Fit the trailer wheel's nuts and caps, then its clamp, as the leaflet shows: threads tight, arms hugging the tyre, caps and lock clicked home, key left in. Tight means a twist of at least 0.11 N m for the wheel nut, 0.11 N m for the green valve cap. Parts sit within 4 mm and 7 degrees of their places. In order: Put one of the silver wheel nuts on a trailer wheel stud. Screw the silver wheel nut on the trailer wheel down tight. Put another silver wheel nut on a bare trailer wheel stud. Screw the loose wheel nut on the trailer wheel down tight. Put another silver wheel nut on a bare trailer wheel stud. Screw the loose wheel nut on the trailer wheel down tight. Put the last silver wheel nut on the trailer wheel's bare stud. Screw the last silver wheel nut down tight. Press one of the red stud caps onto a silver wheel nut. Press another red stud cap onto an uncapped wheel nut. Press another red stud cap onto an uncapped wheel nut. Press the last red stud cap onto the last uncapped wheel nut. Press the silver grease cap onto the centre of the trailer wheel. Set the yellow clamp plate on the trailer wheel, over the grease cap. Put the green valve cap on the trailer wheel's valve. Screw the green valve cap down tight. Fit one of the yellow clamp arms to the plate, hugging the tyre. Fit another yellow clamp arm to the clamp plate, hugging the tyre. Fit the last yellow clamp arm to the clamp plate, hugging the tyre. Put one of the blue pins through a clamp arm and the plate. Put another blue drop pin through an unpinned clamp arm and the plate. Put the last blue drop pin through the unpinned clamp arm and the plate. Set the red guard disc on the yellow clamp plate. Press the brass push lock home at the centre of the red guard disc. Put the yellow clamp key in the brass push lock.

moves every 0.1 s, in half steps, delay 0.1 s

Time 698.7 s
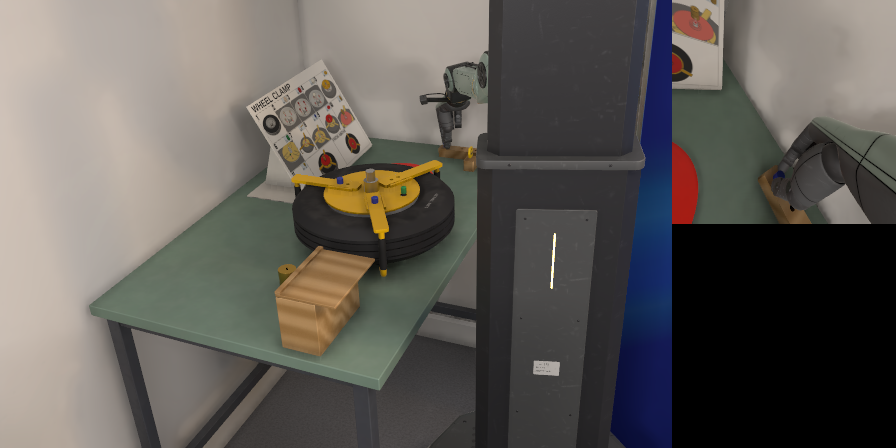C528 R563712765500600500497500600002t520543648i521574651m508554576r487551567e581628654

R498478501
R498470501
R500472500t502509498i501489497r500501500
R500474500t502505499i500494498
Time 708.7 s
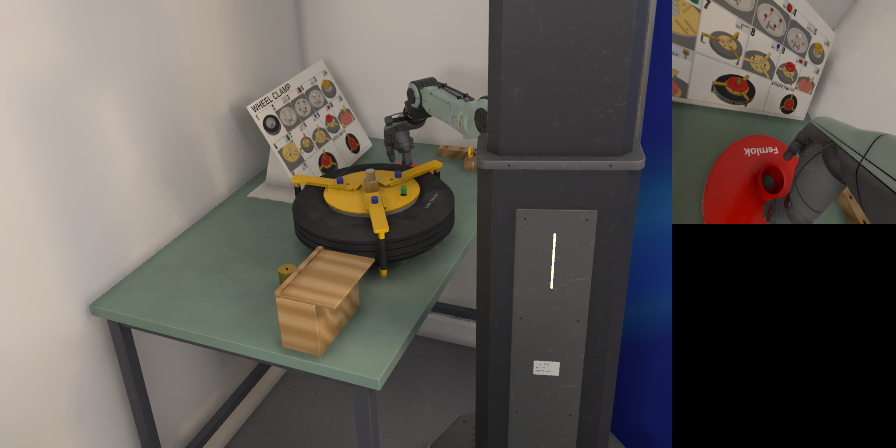C528 R525711731500600500462500593044t519513649i519600650m508553589r487548580e575643627

R498522501t500503500
R499522498t500506500i500496500
R500516500t500507500i500495500
R500508500i500495500
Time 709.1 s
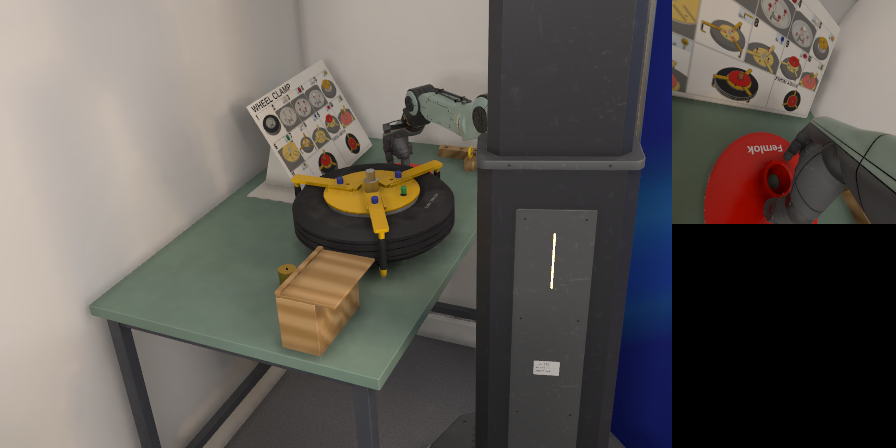C528 R525716732500600501463500593040t519516649i519599650m508553589r487548580e574642628

R500502500t500504500i500495500
Rt500499500i500495500
Ri500495500
Ri500495500
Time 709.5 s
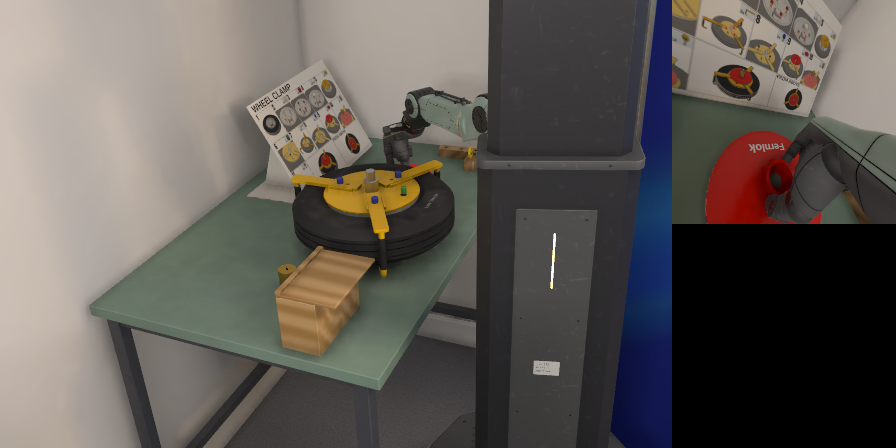C528 R525717732500600501463499593034t519519649i520592650m508552589r487548580e574642628

Rt501501500i500499500
Rt501511499i501490499m500500498r500500498
Rt502521497i503481496m500500496r500500496
Rt502526495i504475494
Ri503476494m500500496r500500496
Rt502526494i503474493m500500496r500500497
